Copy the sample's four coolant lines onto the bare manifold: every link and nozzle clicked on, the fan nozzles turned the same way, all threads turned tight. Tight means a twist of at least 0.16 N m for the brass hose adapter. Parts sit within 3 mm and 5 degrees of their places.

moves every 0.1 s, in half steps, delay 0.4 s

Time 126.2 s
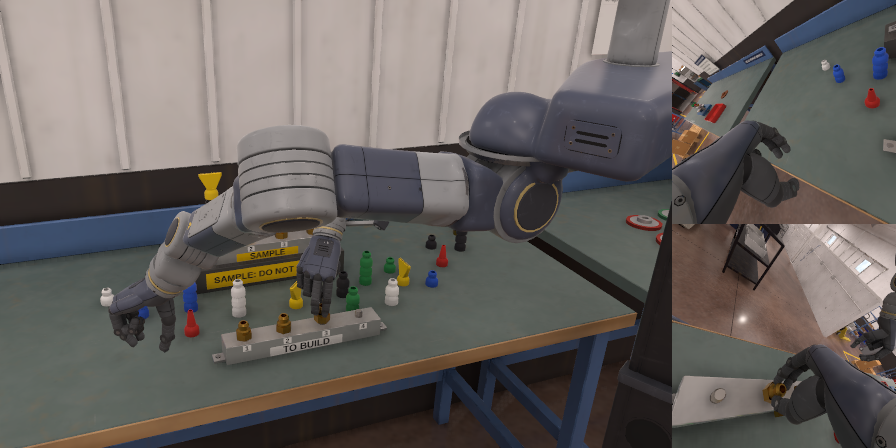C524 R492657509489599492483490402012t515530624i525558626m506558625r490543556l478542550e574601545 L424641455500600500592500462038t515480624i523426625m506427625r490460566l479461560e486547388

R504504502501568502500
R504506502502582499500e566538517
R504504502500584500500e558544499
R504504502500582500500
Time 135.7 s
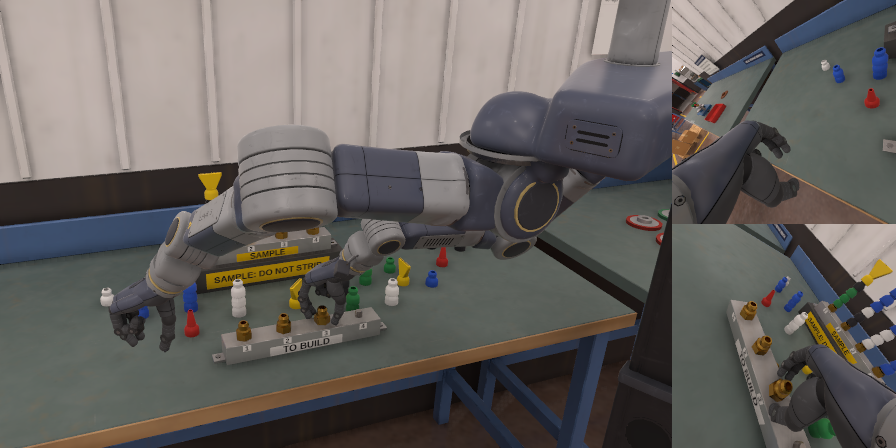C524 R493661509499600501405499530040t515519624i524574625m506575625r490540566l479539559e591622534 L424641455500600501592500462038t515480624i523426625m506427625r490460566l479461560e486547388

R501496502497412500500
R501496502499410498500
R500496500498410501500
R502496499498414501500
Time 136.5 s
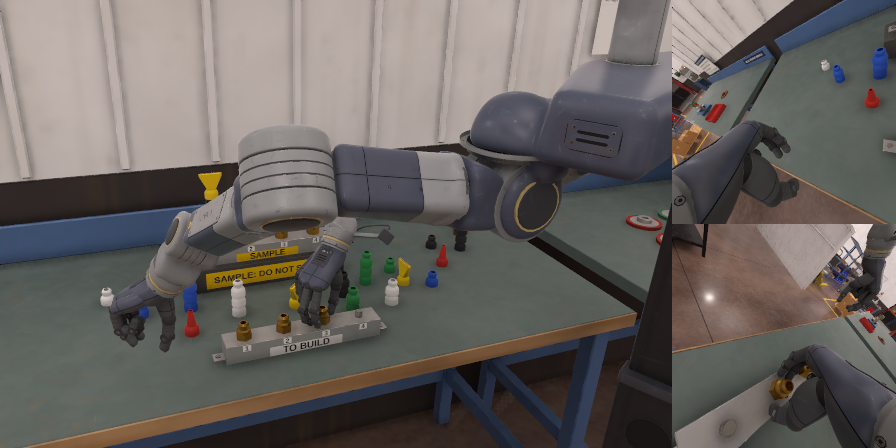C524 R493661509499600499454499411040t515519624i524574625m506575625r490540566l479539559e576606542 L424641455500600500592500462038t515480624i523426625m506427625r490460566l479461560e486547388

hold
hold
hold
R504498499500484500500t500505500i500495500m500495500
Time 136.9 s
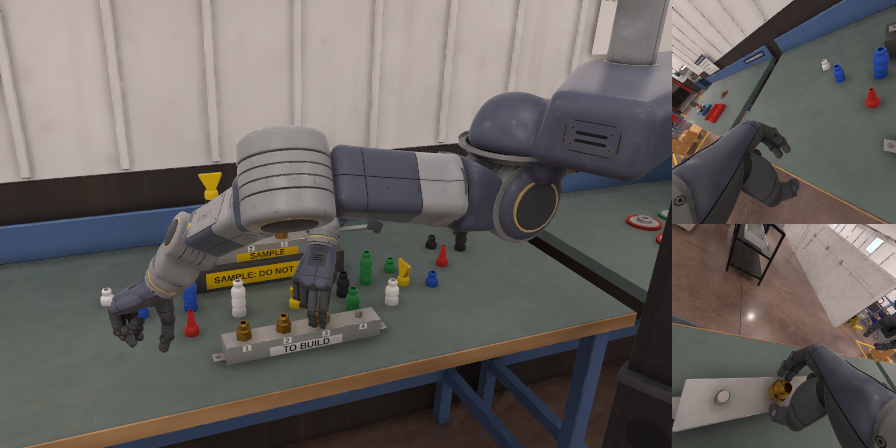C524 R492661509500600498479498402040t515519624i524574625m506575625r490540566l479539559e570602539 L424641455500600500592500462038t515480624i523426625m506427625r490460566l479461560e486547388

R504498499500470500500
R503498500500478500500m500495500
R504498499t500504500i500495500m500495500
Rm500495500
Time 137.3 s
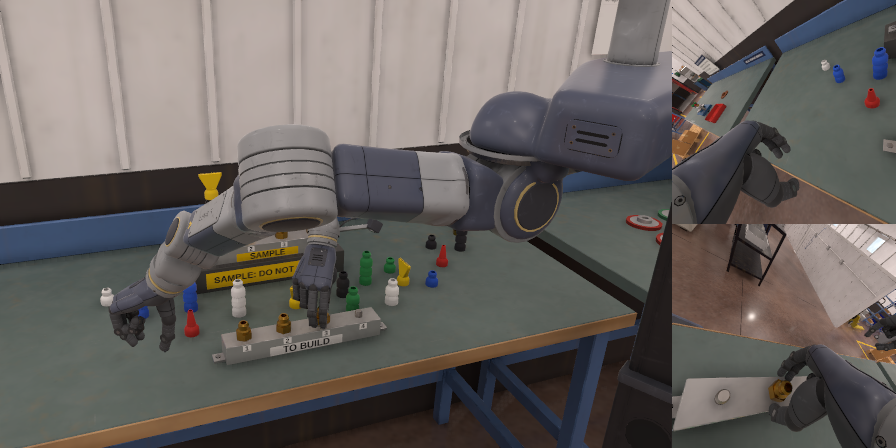C524 R493661509500600498481498402040t515519624i524574625m506574625r490540566l479539559e569601538 L424641455500600500592500462038t515480624i523426625m506427625r490460566l479461560e486547388

Rt500504500i500496500m500495500
Rt500504500i500495500m500495500
R503500500500504500500t501503499i499498499m500498499
R503500500501526502500t501511497i499495498m500494497r500500498l500500498e525516522
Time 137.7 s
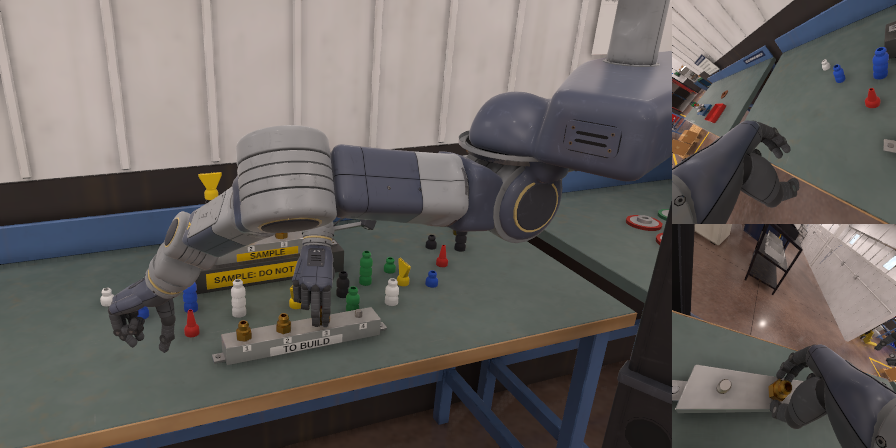C524 R492661509500600498493498400028t515524624i524567625m506568625r490540566l479539559e566598536 L424641455500600501592500462038t515480624i523426625m506427625r490460566l479461560e486547388

R504500502501550502500t502519494i498492497m499491496r500500497
R505500504500572500500t502521494i499491498m499490496l501500497
R504500502500590500500t503518495i499492498r500500497e577548534
R503500500501594502500t504518495i499490497m500490496r500500497l501501498
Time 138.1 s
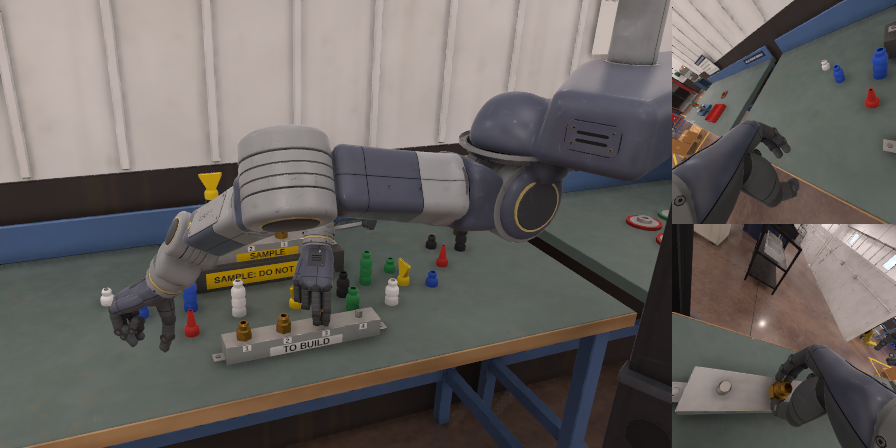C524 R492661509500600498490498401025t515525624i524565625m507566626r490540566l479539559e568600538 L424641455500600501592500462038t515480624i523426625m506427625r490460566l479461560e486547388

R503498498500588503500l501501498
R503498498498586501500r500500497l500500498
R502498499500586500500l500500498
R502498499501586502500
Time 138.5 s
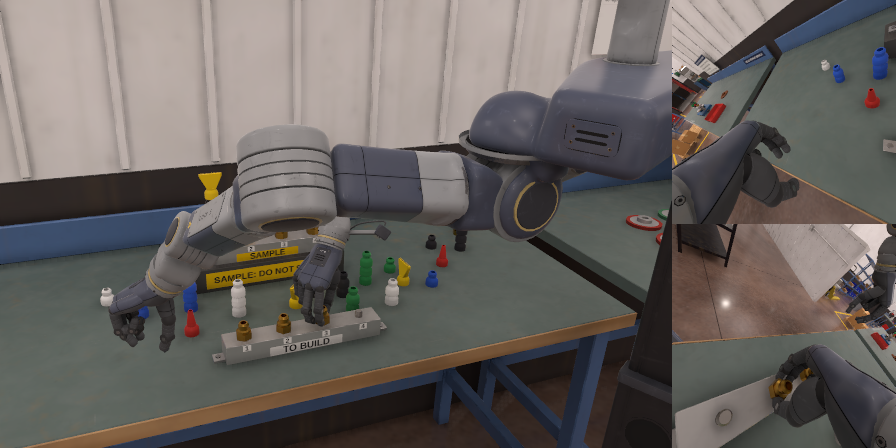C524 R492661509500600499436499423021t513529623i524565625m506565625r490540562l479539556e585610545 L424641455500600500592500462038t515480624i523426625m506427625r490460566l479461560e486547388

R502498499501590502500r500501497l500501498
R502498499500596500500
R502498499502602499500e459508448
R502498499503608500500r499501499l500501499
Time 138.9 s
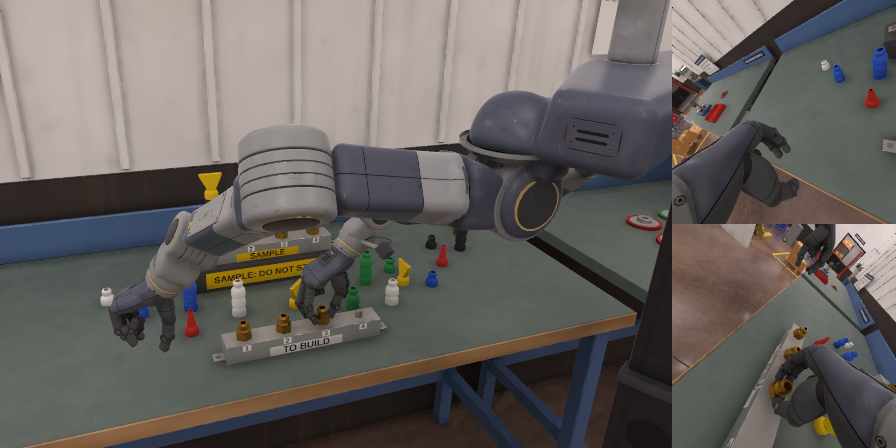C524 R493661509499600499403499477021t514528624i525565625m506564625r490540559l479540554e592618541 L424641455500600500592500462038t515480624i523426625m506427625r490460566l479461560e486547388

R500498500503612500500
R501498502503612500500e414466433
R501496502503610500500t505518495m500492497r500502499l500500499
R501496502500608500500
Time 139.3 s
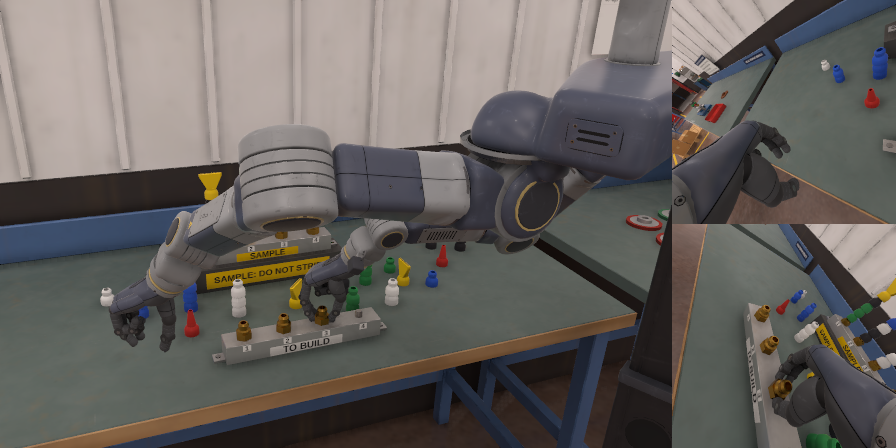C524 R493661509499600500413499549021t513528624i525565625m506564625r491541557l479541552e585621530 L425641455500600500592500462038t515480624i523426625m506427625r490460566l479461560e486547388

R501496502500600500500
R501496502502582499500t506519494i498492498
R503496500502562499500
R503496500502534499500
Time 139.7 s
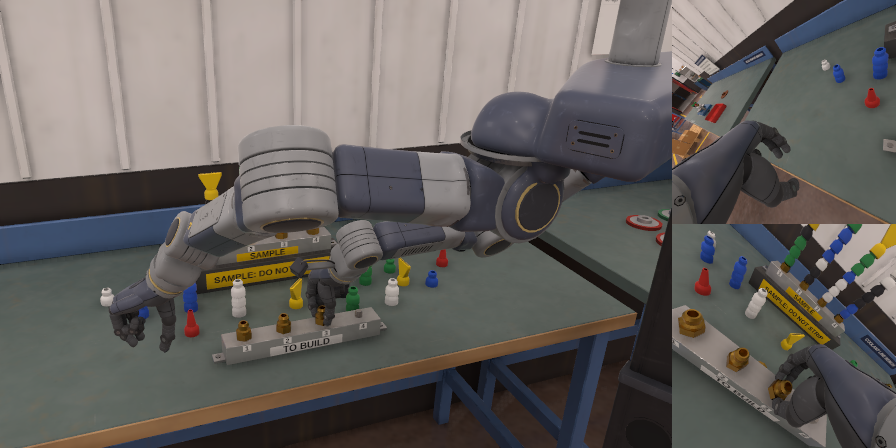C524 R493661509499600501478498598021t513528624i524564625m506564625r490542556l478542551e568613515 L424641455500600500592500462038t515480624i523426625m506427625r490460566l479461560e486547388

hold
hold
Rt507518495
Rt503509498i499496499m500496499
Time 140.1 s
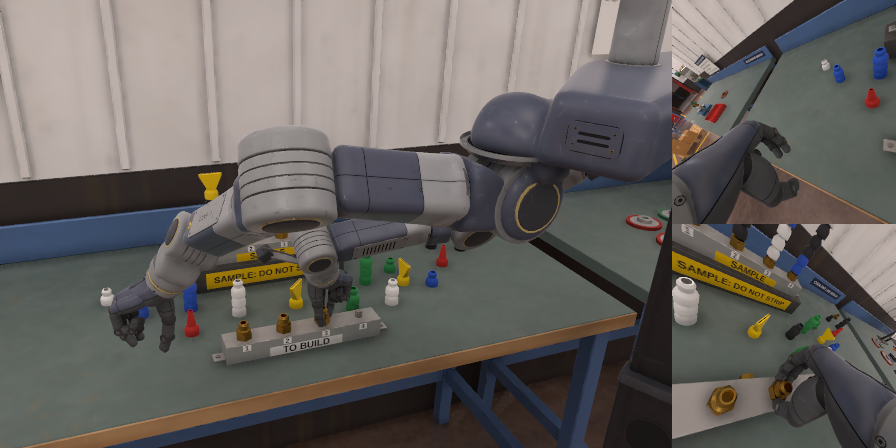C524 R493661509500600502533498594021t513528624i524564625m506564625r490543556l478542551e558603503 L424641455500600501592500462038t515480624i523426625m506427625r490460566l479461560e486547388

R501496502500498500500t499500500i500501500m500501500
Rt500498500i500502500m500502500
R503496500500496500500t500498500i500503500m500503500
R503498500499492498500t501497500i500504500m500504500
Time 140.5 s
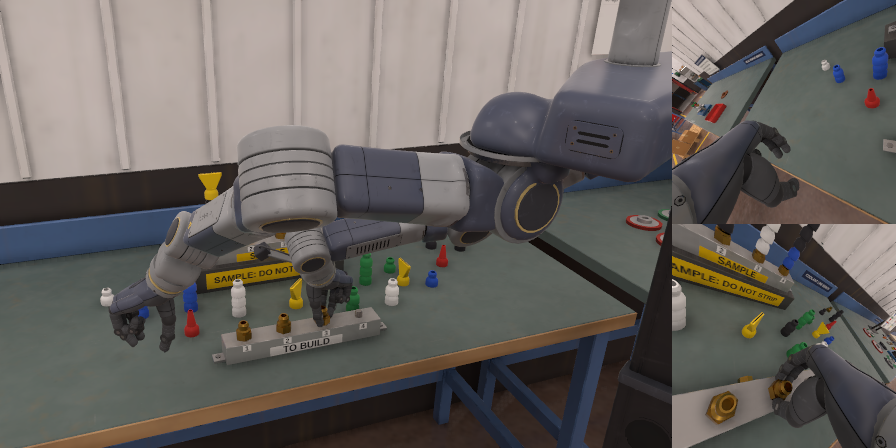C524 R493661509500600502535498594021t513528624i524564625m506564625r490543556l478542551e558603503 L424641455500600500592500462038t515480624i523426625m506427625r490460566l479461560e486547388

R504498499499482498500t502494500i500508500m500508500r500498502l500499502
R504498499500458500500t503493500r500499504l500499503
R506498501500432500500t502496500r500498507l501498506e545546557
R506500501500408500500l500500504
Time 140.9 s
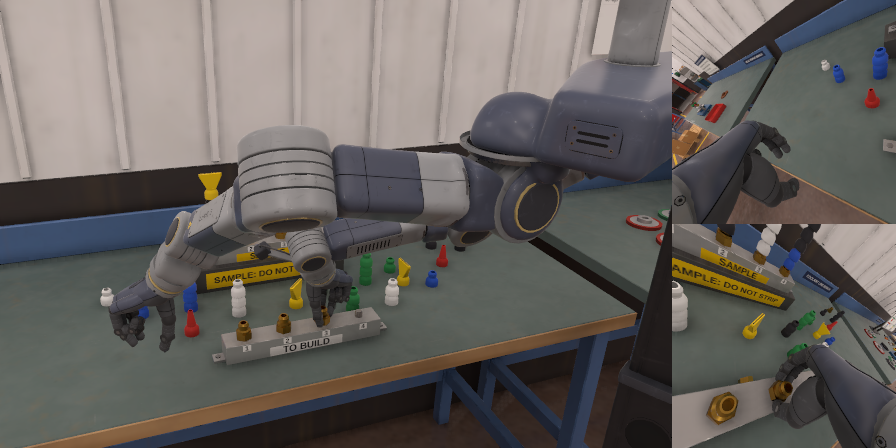C524 R492661509500600502533498595027t512525624i524566625m506567625r490543556l478542551e559604504 L424641455500600500592500462038t515480624i523426625m506427625r490460566l479461560e486547388

R504500499500394500500r500500504l500500502
R503498498500388500500r500500502l500500502e577544575
R502498499500386500500r500500502
R502500499500386500500
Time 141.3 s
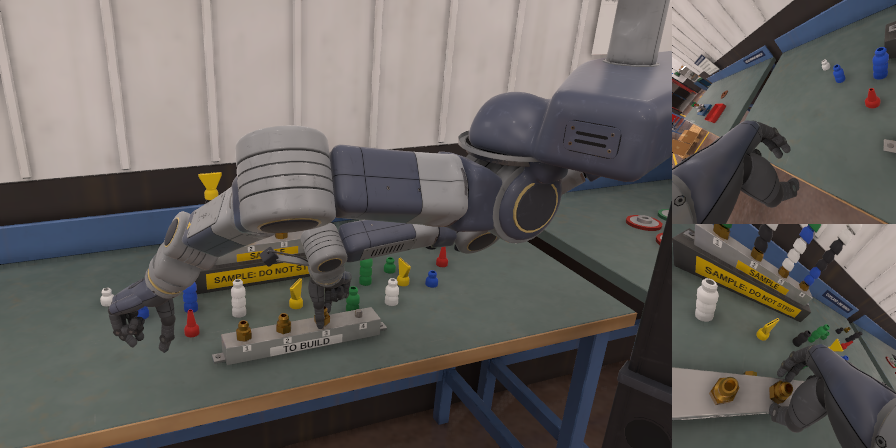C524 R492661510500600502493498600040t514519624i524574625m506574625r490541561l478540555e569613516 L424641455500600501592500462038t515480624i523426625m506427625r490460566l479461560e486547388

R502498496500388500500r500500502l501500501e560506558
R502496499500394500500r500499501l501500501
R501496502498402501500r500499501
R501498502498408501500l500499501
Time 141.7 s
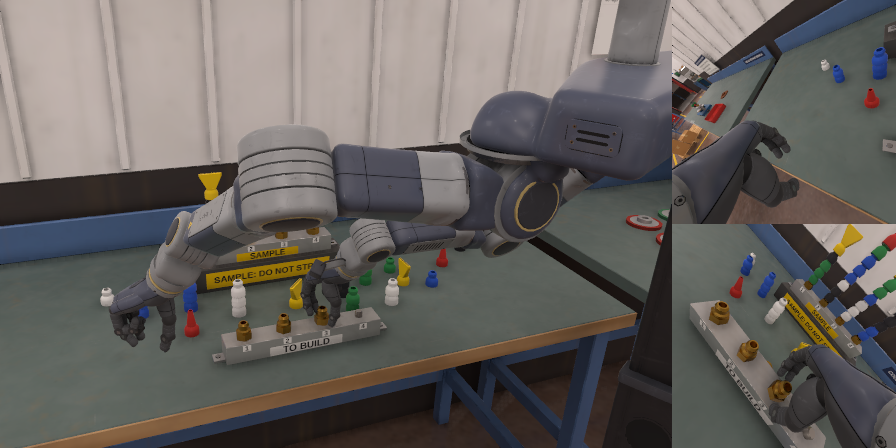C524 R493661509499600501420499560040t514519624i524574625m506574625r490541564l478540558e586622530 L424641455500600500592500462038t515480624i523426625m506427625r490460566l479461560e486547388

R501498502498410501500
R501498502499412498500
R500498503499414498500
R501496502499414498500
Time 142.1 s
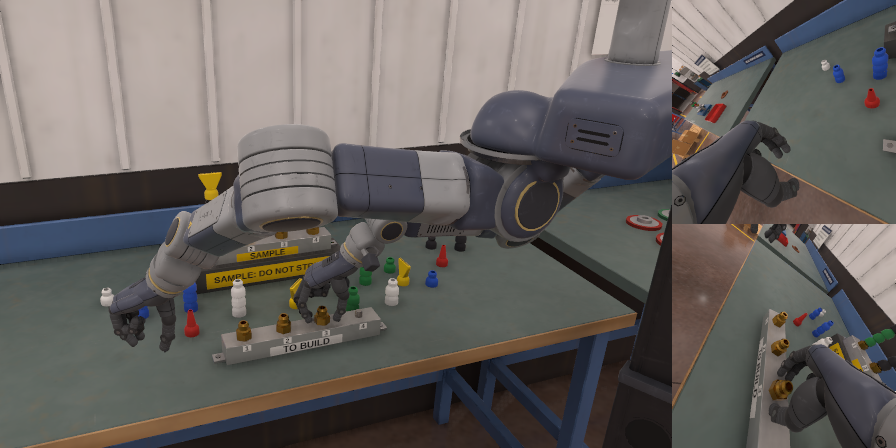C524 R493661509499600500401499486040t515519624i524574625m506574625r490540566l479540559e592618542 L424641455500600500592500462038t515480624i523426625m506427625r490460566l479461560e486547388

R502496499498414501500
R502496499498416501500
R502496499498434501500
R503494498498466501500
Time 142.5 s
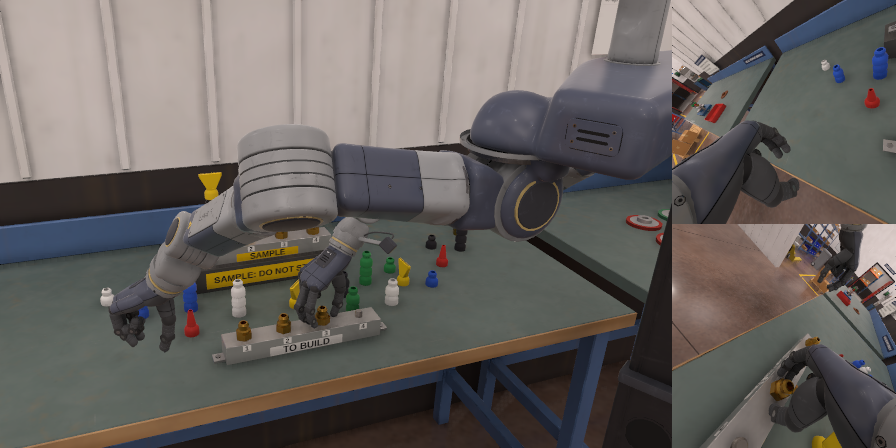C524 R493662509500600500431500428040t515519624i524574625m506574625r490540566l478539559e583609545 L424641455500600500592500462038t515480624i523426625m506427625r490460566l479461560e486547388

hold
hold
hold
hold
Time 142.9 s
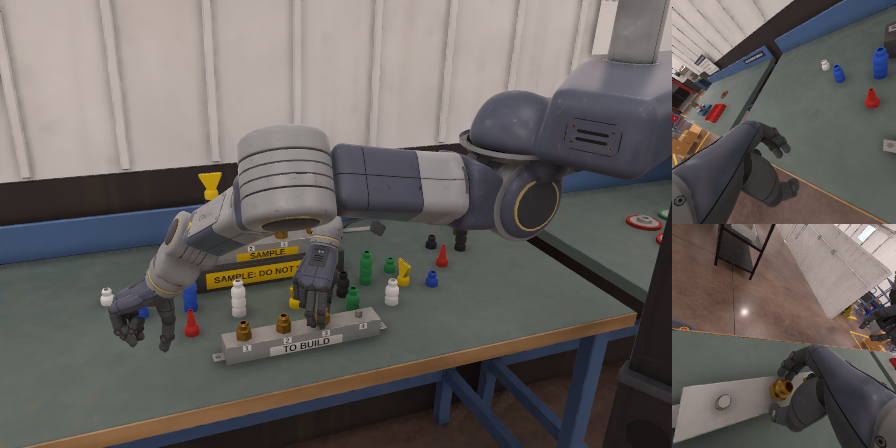C524 R492661509500600498477498403040t515519624i524574625m506574625r490540566l478539559e571601540 L424641455500600500592500462038t515480624i523426625m506427625r490460566l479461560e486547388

R502500499500492500500t500504500i500496500m500495500
R502498499500484500500
R502496499500488500500t500504500i500496500m500495500
R504498499t500503500i500496500m500495500
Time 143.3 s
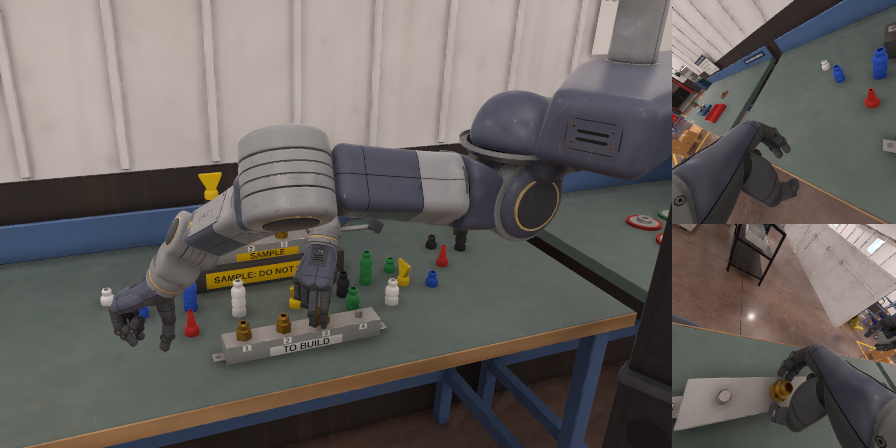C524 R493661509499600498479498402040t515519624i524574625m506574625r490540566l478539559e571601540 L425641455500600500592500462038t515480624i523426625m506427625r490460566l479461560e486547388

Rt500503500i500496500m501495500
Rt500503500i500496500m501495500
Rt500503500i500496500m500495500
R503500500500504500500t500503500i500496500m500500499
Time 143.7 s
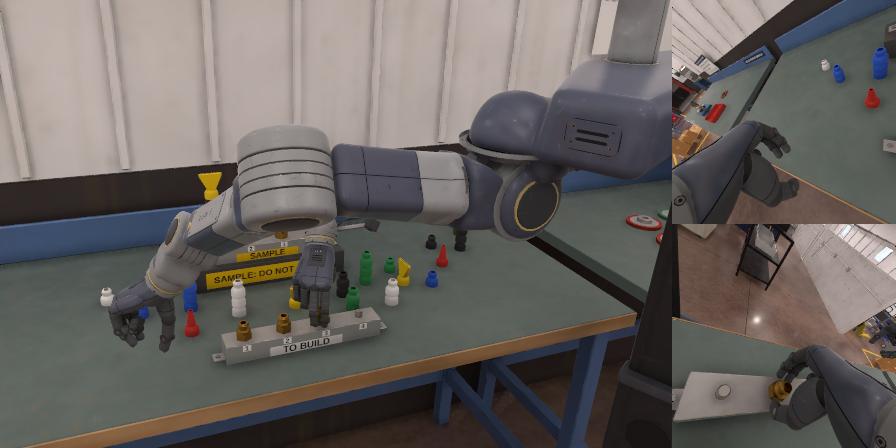C524 R492661509500600498487498401031t515523624i524570625m506569625r490540566l478539559e568599538 L424641455500600500592500462038t515480624i523426625m506427625r490460566l479461560e486547388

R503500500500524500500t501500500i499500500m500498499
R504500502501548502500t501508498i499497499m500495498r500500499l501500499e547528535
R505500504503572500500t502516496i499494498m499490497r500500497l501500497
R506500501502590499500t502520494i499491497m499489496
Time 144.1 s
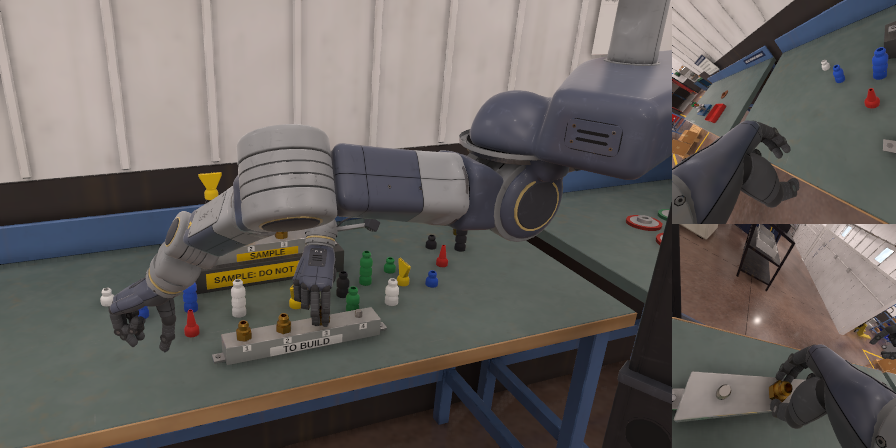C524 R493661509500600498486498401025t515525624i524566625m506565626r490540566l478539559e568600538 L424641455500600500592500462038t515480624i523426625m506427625r490460566l479461560e486547388

R504500499500594500500t503518495m499489496r500500497e572558501
R504498499500592503500t503518495i498489497m500489496r500500497l501501498
R504498499500590503500l501501498
R503498498500588500500r500500497l500501498
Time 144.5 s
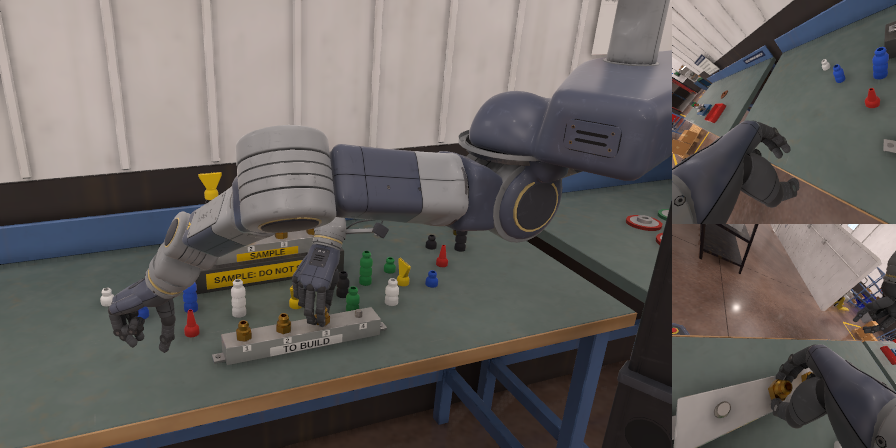C524 R492661509500600500446500416022t514528623i524565625m506564625r490540564l479539557e582608546 L424641455500600500592500462038t515480624i523426625m506427625r490460566l479461560e486547388

R502498499500588500500r500500497l500500498
R502498499501594502500
R503498500501602502500t504519494i498490497r500501497l500501498
R503498500503606500500e450500447
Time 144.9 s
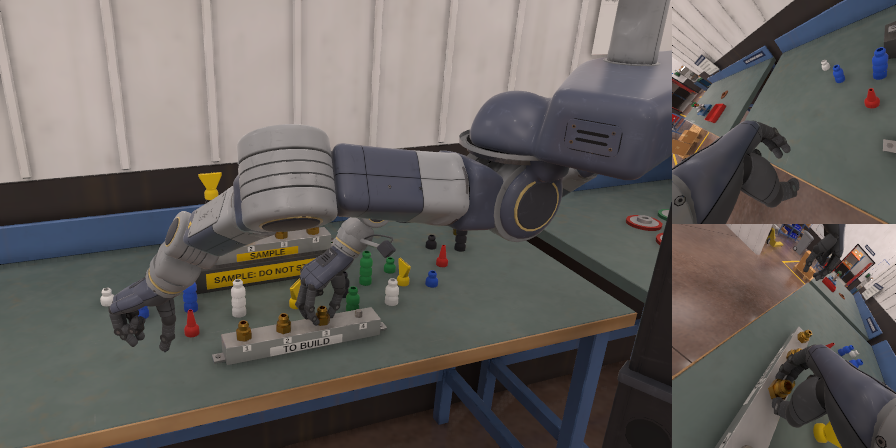C524 R493661509499600499405498469021t514528624i524564625m506564625r490540561l479540555e592618541 L424641455500600500592500462038t515480624i523426625m506427625r490460566l479461560e486547388

R503498500502608499500
R501498502500610500500
R501498502503612500500r499501499l500501499
R501498502503608500500
